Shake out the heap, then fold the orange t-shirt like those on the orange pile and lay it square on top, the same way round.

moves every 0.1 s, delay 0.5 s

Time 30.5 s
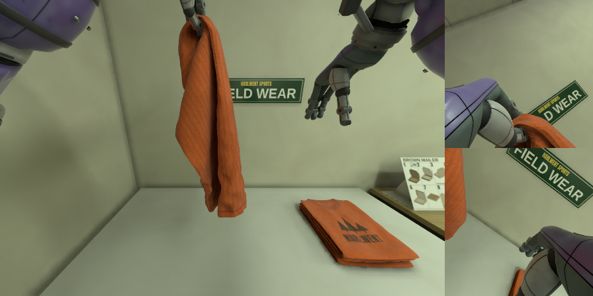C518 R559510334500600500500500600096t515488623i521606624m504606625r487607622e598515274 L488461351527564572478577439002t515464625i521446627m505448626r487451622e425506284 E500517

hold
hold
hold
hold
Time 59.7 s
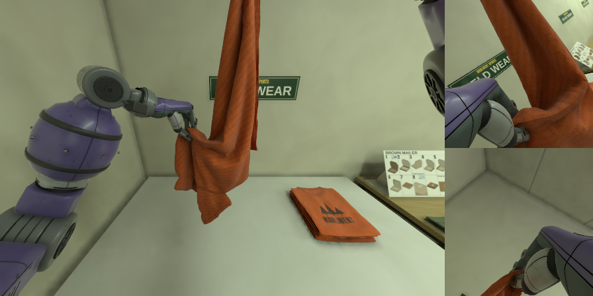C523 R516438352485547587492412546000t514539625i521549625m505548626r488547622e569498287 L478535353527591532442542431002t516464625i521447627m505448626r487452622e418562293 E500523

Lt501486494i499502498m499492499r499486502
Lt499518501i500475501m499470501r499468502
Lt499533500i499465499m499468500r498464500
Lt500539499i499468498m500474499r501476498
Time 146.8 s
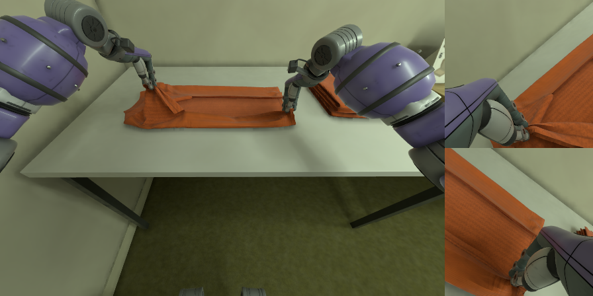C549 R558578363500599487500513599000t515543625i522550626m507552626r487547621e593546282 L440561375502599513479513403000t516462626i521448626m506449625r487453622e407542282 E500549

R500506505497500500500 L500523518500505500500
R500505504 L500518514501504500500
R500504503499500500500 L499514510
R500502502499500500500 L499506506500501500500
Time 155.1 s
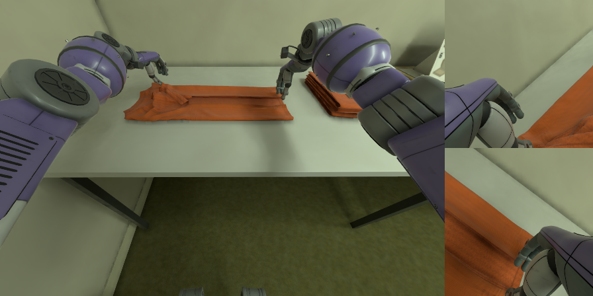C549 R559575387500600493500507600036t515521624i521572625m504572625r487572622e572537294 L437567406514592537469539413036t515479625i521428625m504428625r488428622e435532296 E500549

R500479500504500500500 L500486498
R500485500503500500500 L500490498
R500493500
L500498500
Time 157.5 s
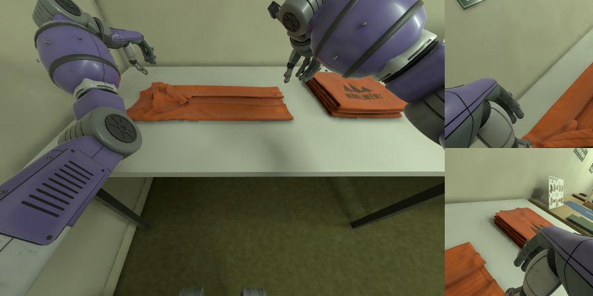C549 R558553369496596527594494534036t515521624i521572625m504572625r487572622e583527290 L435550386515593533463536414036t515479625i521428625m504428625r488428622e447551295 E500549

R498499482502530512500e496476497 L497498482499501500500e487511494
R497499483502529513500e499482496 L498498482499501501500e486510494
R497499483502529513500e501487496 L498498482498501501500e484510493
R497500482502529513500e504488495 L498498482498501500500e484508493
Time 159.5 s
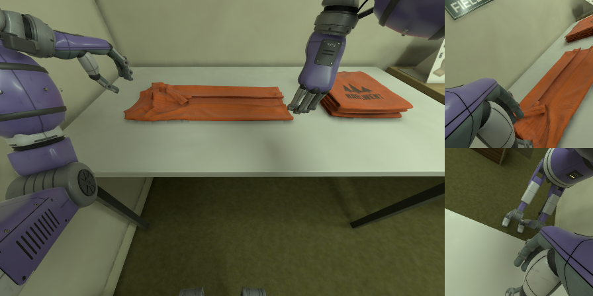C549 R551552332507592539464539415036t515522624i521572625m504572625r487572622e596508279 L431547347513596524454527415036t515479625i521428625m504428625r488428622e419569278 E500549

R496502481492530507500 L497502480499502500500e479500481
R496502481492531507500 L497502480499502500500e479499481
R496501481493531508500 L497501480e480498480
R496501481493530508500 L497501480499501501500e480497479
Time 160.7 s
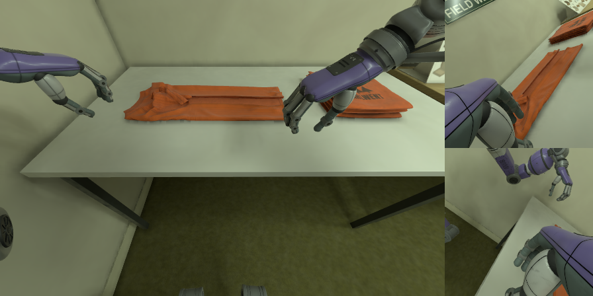C549 R546554309500600501400500505036t515522624i521572625m504572625r487572622e617515255 L427549323512597521449525417036t515479625i521428625m504428625r488428622e395570256 E500549

B512497500
B524495500
B537492500
B547489500
B555487500
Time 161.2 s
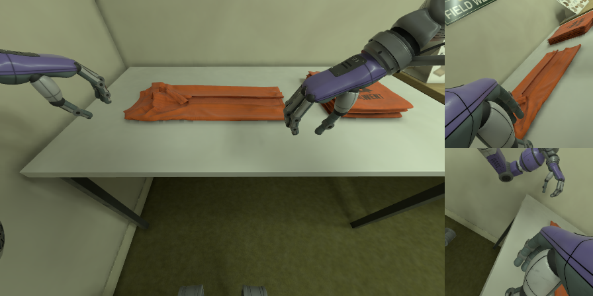C549 R546554308500600499400500508036t515522624i521572625m504572625r487572622e618516255 L427549322513597521449525418036t515479625i521428625m504428625r488428622e395569255 E500549

B561485500
B565485500
B565485500
B562485500
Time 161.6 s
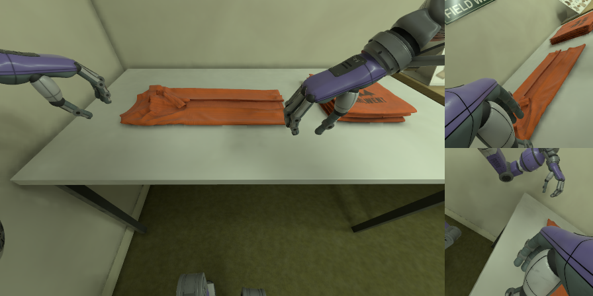C549 R546554308500600500400500508036t515522624i521572625m504572625r487572622e618516255 L427549323513597522449525418036t515479625i521428625m504428625r488428622e395569256 E500549

B557486500
B549489500
B540491500
B527494500
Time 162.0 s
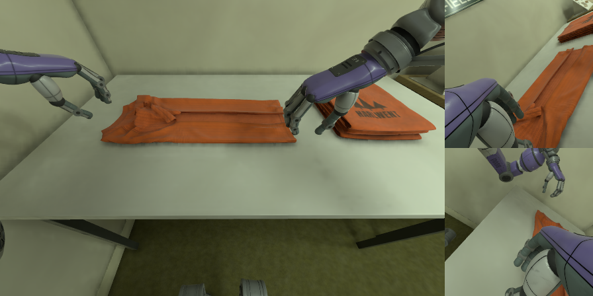C549 R546554308500600500400500508036t515522624i521572625m504572625r487572622e618516254 L427549323513597521449525418036t515479625i521428625m504428625r488428622e395569255 E500549

B514496500
hold
hold
hold
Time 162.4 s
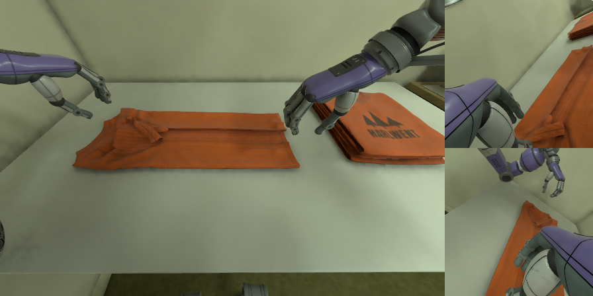C549 R546554308500600499400500508036t515522624i521572625m504572625r487572622e618515256 L427549322512597521449524418036t515479625i521428625m504428625r488428622e395569256 E500549

hold
hold
hold
hold
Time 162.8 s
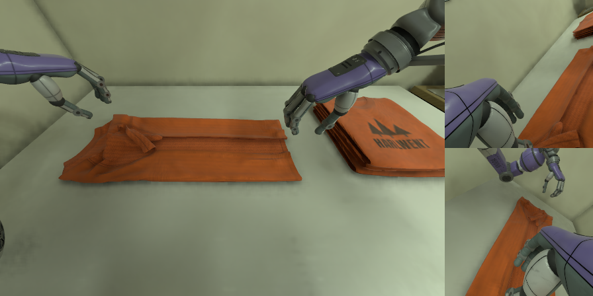C549 R546554308500600499400500508036t515522624i521572625m504572625r487572622e617516254 L427549322512597521449525418036t515479625i521428625m504428625r488428622e395569255 E500549

Le493495494
Le482486484
Le474477476
Le473471474
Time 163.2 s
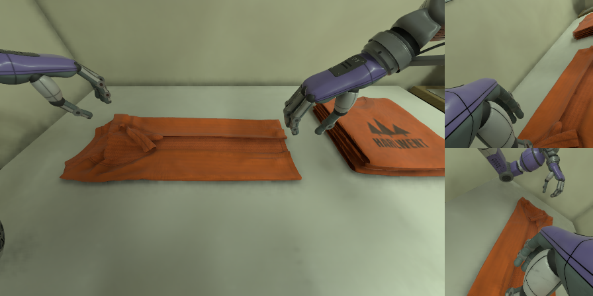C549 R546554308500600499400500508036t515522624i521572625m504572625r487572622e618516254 L427549323513597521449525418036t515479625i521428625m504428625r488428622e395569255 E500549

Le475469474
Le478466475
Le481464477
Le484464478
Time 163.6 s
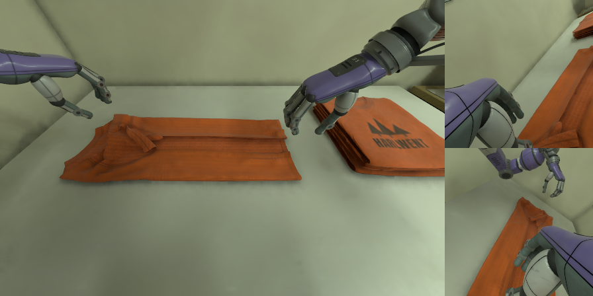C549 R546554308500600499400500508036t515522624i521572625m504572625r487572622e618516254 L427549323512597521449524418036t515479625i521428625m504428625r488428622e389564250 E500549

Le488464482
Le491466484
hold
Le498491495
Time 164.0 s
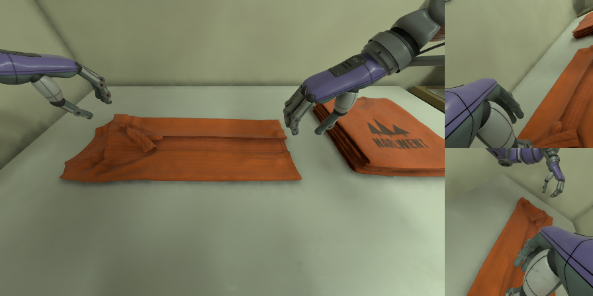C549 R546554308500600499400500508036t515522624i521572625m504572625r487572622e618516254 L427549323512597521449524418036t515479625i521428625m504428625r488428622e379550239 E500549

hold
hold
hold
Lt504498500i500496501m500499500
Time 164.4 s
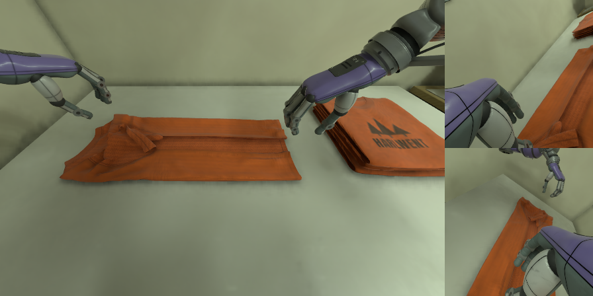C549 R546554308500600500400500508036t515522624i521572625m504572625r487572622e618516254 L427549323512597521449525418036t515479625i521428625m504428625r488428622e375538233 E500549

Lt527486498i501480500m500488502r499495501
Lt547465486i503453491m500468503r498481502
Lt547446469i505443479m500436488r496451493
Lt522437457i504454477m500435477r496438478
Lt496448460i503473480m500455476r497450475
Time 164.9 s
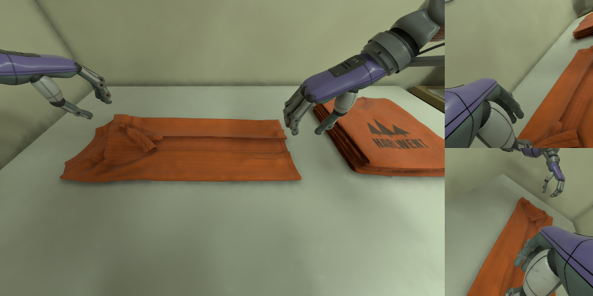C549 R546554308500600499400500508036t515522624i521572625m504572625r487572622e618516254 L427549323513597521449525418036t515479625i521428625m504428625r488428622e375537233 E500549

Lt485469477m500485489
Lt488489493i501495495m500493493r499492491
Lt493497500i500498497
L498503498500501501500t499500501r500499498
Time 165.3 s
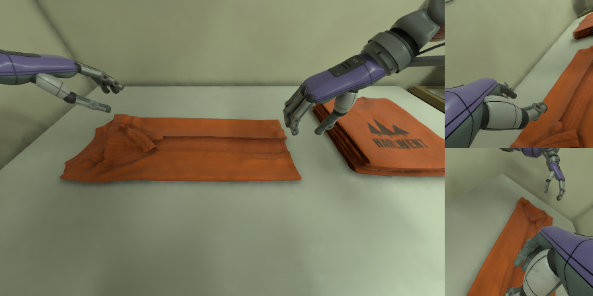C549 R546554308500600499400500508036t515522624i521572625m504572625r487572622e618516254 L427549323513597521449525418044t572427597i525369609m504367618r484381617e375537233 E500549

L495509494499502502500t498499500i500498497
L492516489499503504500t499499499i501498497e495456473
L488523484498504506500t501500499e500436469
L485526481498505507500t499499500
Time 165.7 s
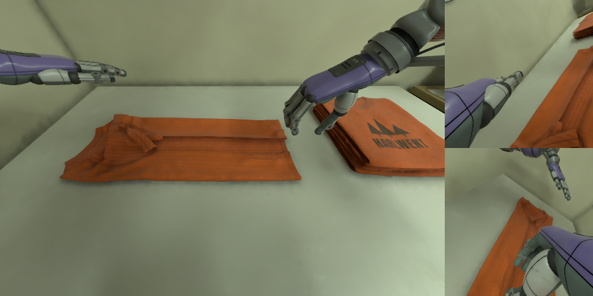C549 R546554308500600499400500508036t515522624i521572625m504572625r487572622e618516254 L427549323513597521449525418031t558397575i527357597m504347603r482356598e375537233 E500549

L484528480497505507500
L483528480498505507500
L483529479497505508500t501500500
L484529480497505508500t500500499
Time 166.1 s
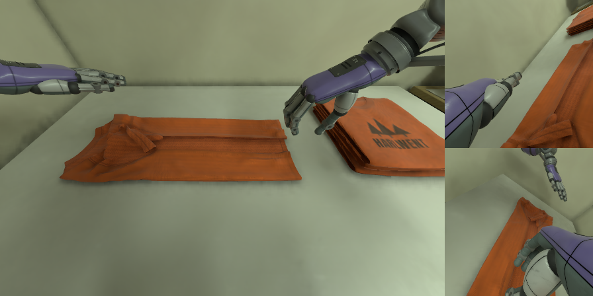C549 R546554308500600499400500508036t515522624i521572625m504572625r487572622e618516254 L424555318508598519444520420029t556396574i527359600m504346602r482355597e374521224 E500549

L486530482497506508500t499500500
L490532486498505506500t497499500
L495535492t494498501
L499534498t498499500
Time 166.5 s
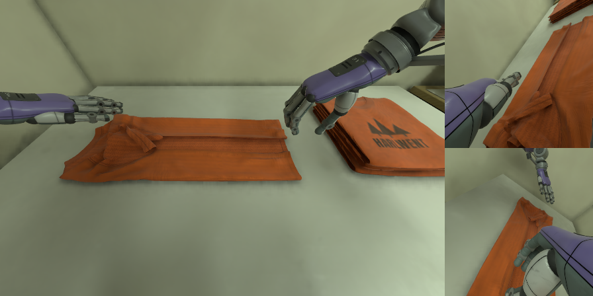C549 R546554308500600499400500508036t515522624i521572625m504572625r487572622e618516254 L416567310499599516437511423029t556396574i527359600m504346602r482355597e376510216 E500549

L501527501t501500500
L502518502500500501500
L501508501
Lt499500500
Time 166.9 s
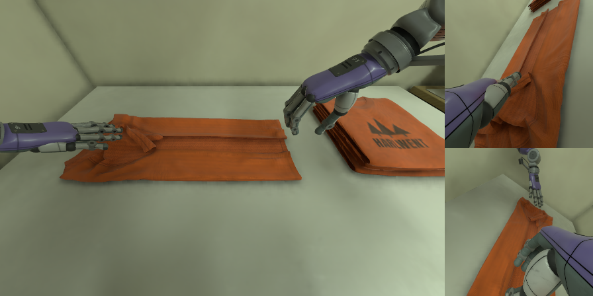C549 R546554308500600499400500508036t515522624i521572625m504572625r487572622e618516254 L412580304491599514431504427028t554395574i527359600m504346602r482355597e377509215 E500549

Lt501500500
hold
hold
hold
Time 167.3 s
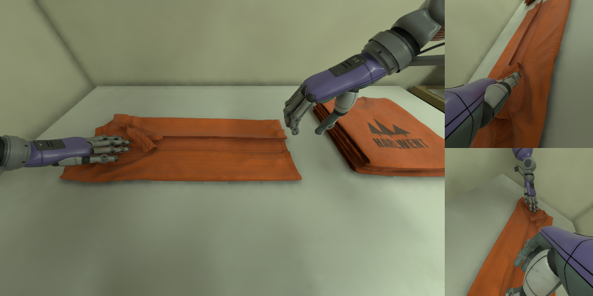C549 R546554308500600499400500508036t515522624i521572625m504572625r487572622e618516254 L412589304491599513431503427028t555396574i527359600m504346602r482355597e376512218 E500549

hold
L500499500
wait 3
L502500502
L505500505
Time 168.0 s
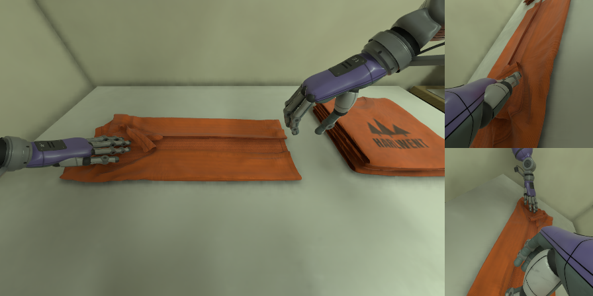C549 R546554308500600499400500508036t515522624i521572625m504572625r487572622e618516254 L412588304491599513431503427029t556396574i527359600m504346602r482355597e376512218 E500549

L509501509
L511501512
L512501513
L513500514
L513500514
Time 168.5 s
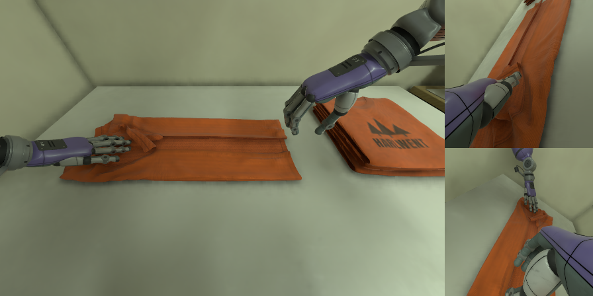C549 R546554308500600499400500508036t515522624i521572625m504572625r487572622e618516254 L413588305491599513431503427029t556396574i527359600m504346602r482355597e375513219 E500549

L512499514
L512499514
L512499513
L513499513
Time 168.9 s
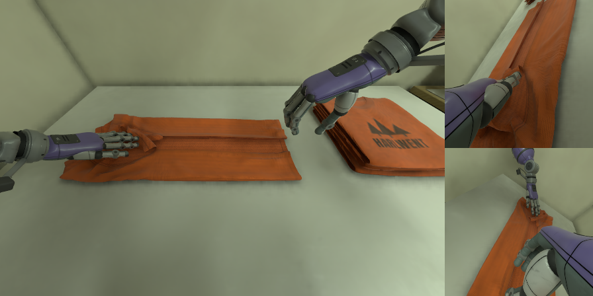C549 R546554308500600499400500508036t515522624i521572625m504572625r487572622e618516254 L418589310491599513431503427029t556396574i527359600m504346602r482355597e374522223 E500549

L513498513
L512497514
L511497513500500500500
L510495511
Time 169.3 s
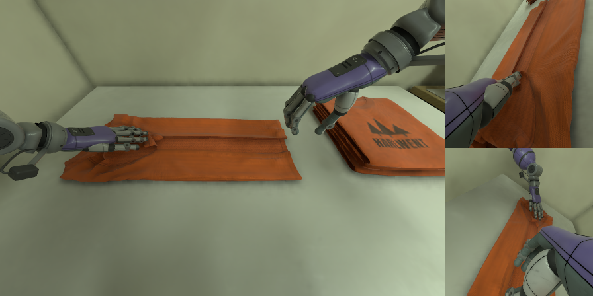C549 R546554308500600499400500508036t515522624i521572625m504572625r487572622e618516254 L423588316491599513431503427029t556396574i527359600m504346602r482355597e374534229 E500549

L508492509
L505488507
L504485505
L503483504
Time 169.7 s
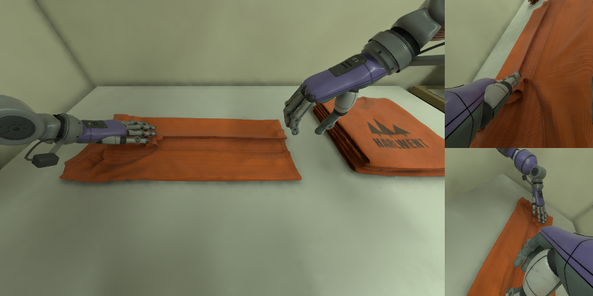C549 R546554308500600499400500508036t515522624i521572625m504572625r487572622e618516254 L428587322491599513431503427029t556396574i527359600m504346602r482355597e377545236 E500549

L502484504
L501486503
L501490502
L501495501
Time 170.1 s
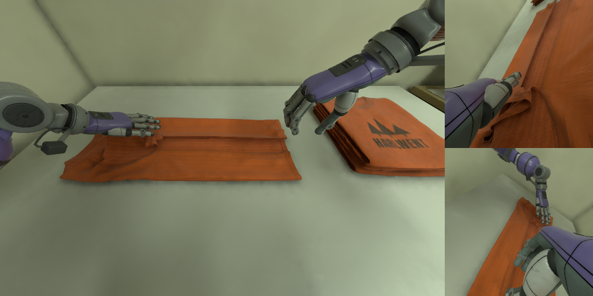C549 R546554308500600499400500508036t515522624i521572625m504572625r487572622e618516254 L431583325491599513431503427029t556396574i527359600m504346602r482355597e379548240 E500549

hold
hold
L500500500
L500500500500500499500
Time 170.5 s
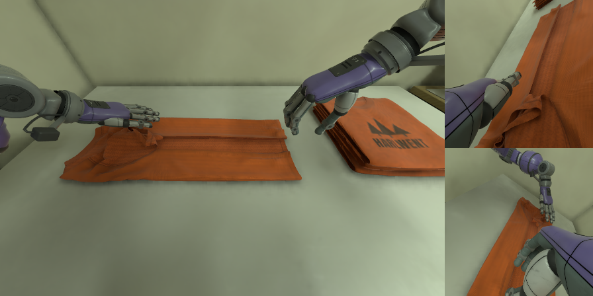C549 R546554308500600499400500508036t515522624i521572625m504572625r487572622e618516254 L431577326491599513431503427029t556396574i527359600m504346602r482355597e380548243 E500549

L498502500500502498500
L496504500501504496500
L496505500501505495500
L496505499501505494500
L495505500501505494500
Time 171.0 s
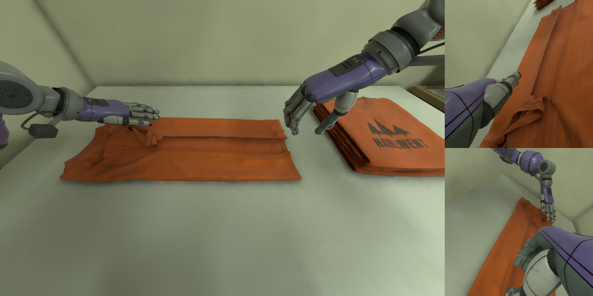C549 R546554308500600499400500508036t515522624i521572625m504572625r487572622e618516254 L432576326491599513431504427029t556396574i527359600m504346602r482355597e380548243 E500549

L495505500502505494500
L495505500502505494500
L496505499501506494500
L496505500501506494500
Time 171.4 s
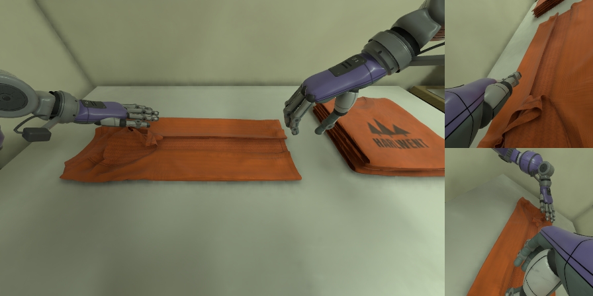C549 R546554308500600499400500508036t515522624i521572625m504572625r487572622e618516254 L431578326498599514428508431029t556396574i527359600m504346602r482355597e379548241 E500549

L496505500501505494500
L496506500501505494500
L495505500501505495500
L495505500501505495500
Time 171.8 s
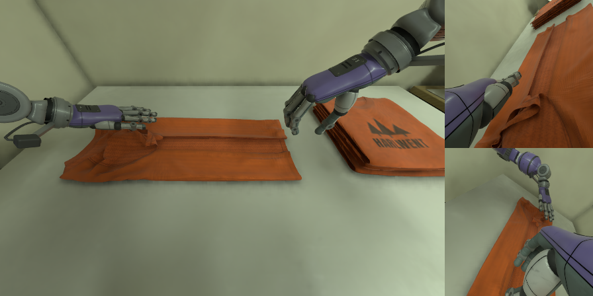C549 R546554308500600499400500508036t515522624i521572625m504572625r487572622e618516254 L429580326509598517423517438029t556396574i527359600m504346602r482355597e378547237 E500549

L496506499501505494500
L497506500502505494500
L496506500501505495500
L496505500501505495500
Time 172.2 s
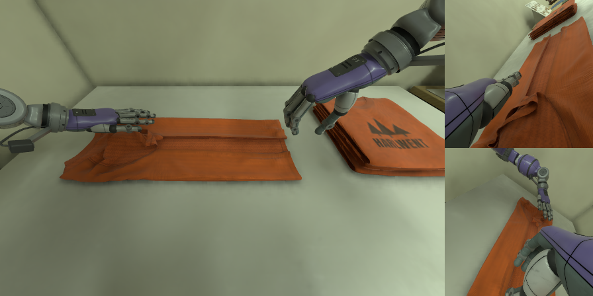C549 R546554308500600499400500508036t515522624i521572625m504572625r487572622e618516254 L427582326518597517421525445029t556396574i527359600m504346602r482355597e378549236 E500549

L498506500501504496500
L499506500
L499506500500501499500
L499506500
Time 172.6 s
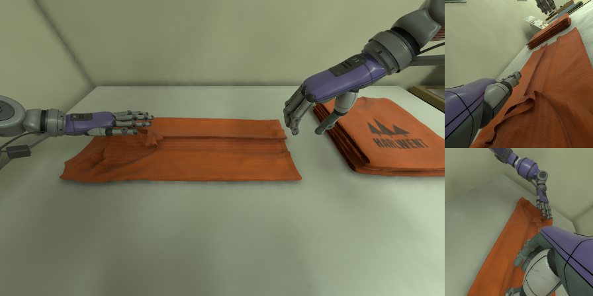C549 R546554308500600499400500508036t515522624i521572625m504572625r487572622e618516254 L426584326526595518419532450029t556396574i527359600m504346602r482355597e379552236 E500549

L499506500500501499500e500500500
L499506500
L499506500
L499506500
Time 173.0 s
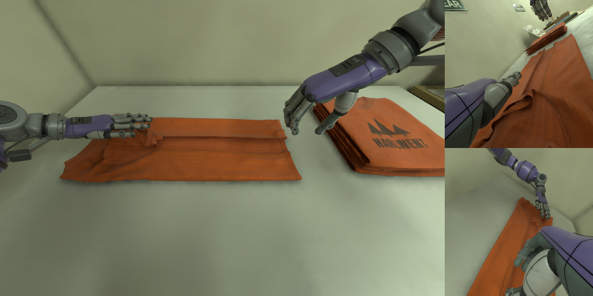C549 R546554308500600499400500508036t515522624i521572625m504572625r487572622e618516254 L425587326532593517419536455029t556396574i527359600m504346602r482355597e380556237 E500549

L499506500
L500506500
L500506500
L500506500
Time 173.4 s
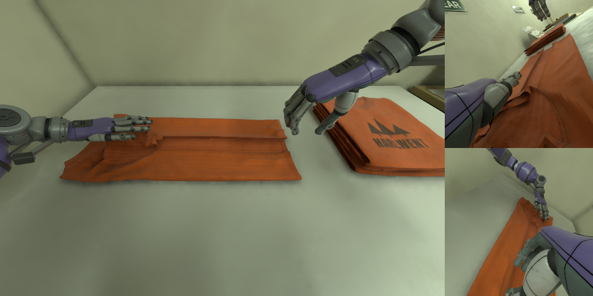C549 R546554308500600499400500508036t515522624i521572625m504572625r487572622e618516254 L425589326533593517419537455029t556396574i527359600m504346602r482355597e381556237 E500549

L500506500
L500506500
L500506500
L500506500
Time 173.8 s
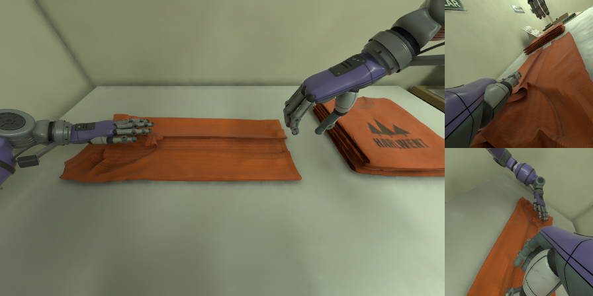C549 R546554308500600499400500508036t515522624i521572625m504572625r487572622e618516254 L425592326533593517419537455029t556396574i527359600m504346602r482355597e381557237 E500549

L500506500
L500506500
L500506500
L500506500
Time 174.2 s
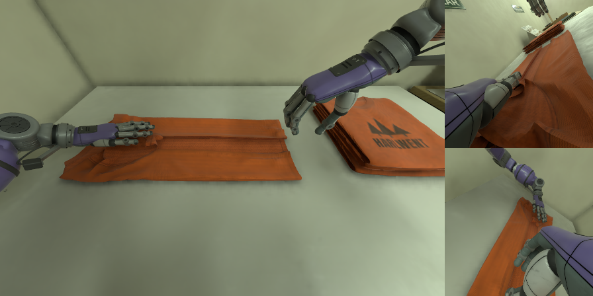C549 R546554308500600499400500508036t515522624i521572625m504572625r487572622e618515254 L425594326533593517419537455029t556396574i527359600m504346602r482355597e382558237 E500549

L500504500
hold
hold
hold
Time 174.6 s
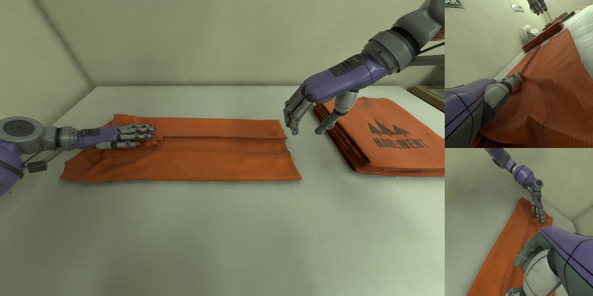C549 R546554308500600499400500508036t515522624i521572625m504572625r487572622e618516254 L425597326533593517419537455029t556396574i527359600m504346602r482355597e382559237 E500549

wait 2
L500501500
L500503500
L500504499500501499500
L500505499
L499505500500500500500
L499505500
